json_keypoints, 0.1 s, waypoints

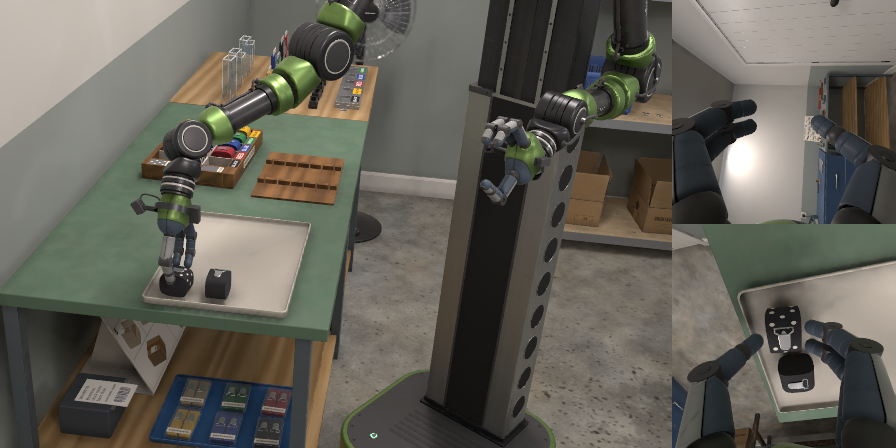R 698 -250 57, -1 -1 -100, -86 -51 1, 46, tips 0 -32 145, 12 31 147, -12 31 146. L 441 221 349, 99 -6 16, 17 11 -98, 55, tips 0 37 135, 12 -35 135, -12 -36 136. Base. Camera 1587 831 845, -70 -56 -44, -65 76 7
{"right": {"points": [699.2, -248.8, 177.0, 726.1, -232.9, 56.6, 669.5, -266.1, 57.5], "thumb": [0.0, -31.9, 145.4], "index": [11.5, 30.7, 146.6], "middle": [-11.5, 31.0, 146.2]}, "left": {"points": [322.7, 227.9, 329.7, 447.2, 224.8, 312.1, 434.6, 216.8, 386.0], "thumb": [0.0, 36.9, 134.8], "index": [11.5, -35.4, 135.5], "middle": [-11.5, -35.9, 135.6]}, "base": [0.0, 0.0, 0.000]}

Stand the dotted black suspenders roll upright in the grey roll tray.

{"right": {"points": [699.0, -249.2, 174.4, 725.8, -233.4, 54.0, 669.3, -266.5, 54.9], "thumb": [0.0, -32.1, 145.4], "middle": [-11.5, 31.2, 146.2]}, "left": {"points": [323.5, 228.3, 329.6, 447.9, 225.1, 311.9, 435.5, 216.9, 385.6], "thumb": [0.0, 36.9, 134.4], "index": [11.5, -35.7, 135.5], "middle": [-11.5, -36.3, 135.6]}, "base": [0.5, 0.3, 0.000]}
